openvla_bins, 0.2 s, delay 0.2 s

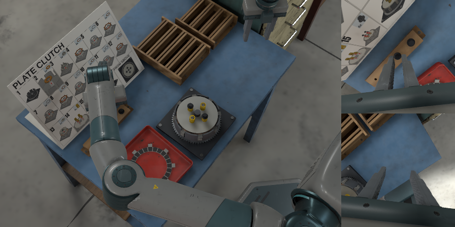R 284 -258 1423, 0 44 90, 99 -10 5, 60. L -202 15 1448, 0 44 90, 98 -19 9, 18. Camera 2140, 0 -44 -90

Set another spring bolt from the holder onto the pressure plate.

128 128 128 128 128 128 120 128 128 128 128 129 127 36
